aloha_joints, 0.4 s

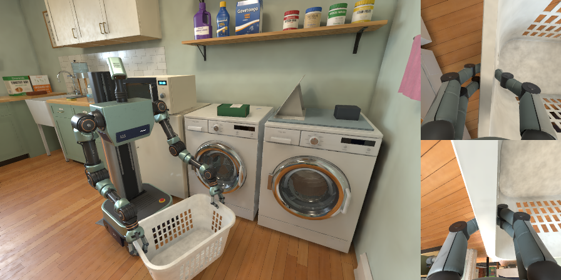R joints -3 1 81 -3 -58 -78, 467 -259 299, 34 -6 -94, 18 98 0, 0, tips 0 -2 143, 12 1 145, -12 4 144. L joints 18 7 55 14 -54 73, 568 283 301, 34 -8 -94, -18 -98 2, 7, tips 0 14 144, 12 -15 146, -12 -6 146. Torso joints 388. Base. Camera 1229 -589 1195, -60 72 -35, 78 63 -3
[0.309, 0.122, 0.960, 0.252, -0.934, 1.265, 0.06, 0.000, 0.014, 0.144, 0.012, -0.015, 0.146, -0.012, -0.006, 0.146, -0.046, 0.019, 1.407, -0.050, -1.016, -1.370, 0.00, 0.000, -0.002, 0.143, 0.012, 0.001, 0.145, -0.012, 0.004, 0.144, 0.388, 0.000, 0.000, 0.000]

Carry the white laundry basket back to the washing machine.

[0.304, 0.118, 0.971, 0.237, -0.936, 1.271, 0.00, 0.000, -0.005, 0.135, 0.012, 0.005, 0.136, -0.012, 0.004, 0.142, -0.049, 0.018, 1.414, -0.053, -1.019, -1.367, 0.00, 0.000, 0.012, 0.136, 0.012, -0.013, 0.138, -0.012, -0.011, 0.136, 0.388, -0.008, -0.004, 0.061]
